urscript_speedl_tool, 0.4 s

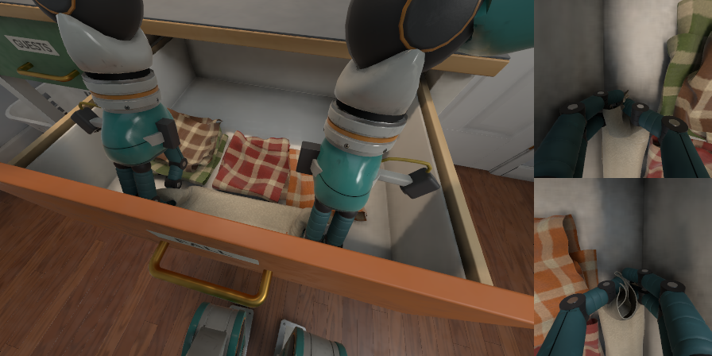R 69 268 78, -8 95 -30, -23 -31 -92, 0, tips 0 -5 143, 12 7 145, -12 8 145. L -154 269 133, -7 95 -29, 23 30 93, 0, tips 0 6 142, 12 -7 145, -12 -8 145. Base. Head 14 58. Camera 300, 0 85 53, 100 0 0

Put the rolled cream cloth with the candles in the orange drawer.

speedl(in_tool([0.000, -0.003, 0.012, 0.00, 0.00, 0.00]), a=5) # right
rq_move(255) # right
set_thumb([0.000, 0.000, 0.000]) # right
set_index([0.000, 0.000, 0.000]) # right
set_middle([0.000, 0.000, 0.000]) # right
speedl(in_tool([0.000, 0.003, 0.012, 0.00, 0.00, 0.00]), a=5) # left
rq_move(255) # left
set_thumb([0.000, 0.000, 0.000]) # left
set_index([0.000, 0.000, 0.000]) # left
set_middle([0.000, 0.000, 0.000]) # left
set_base([0.000, 0.000, 0.000])
set_head([0.00, 0.00])
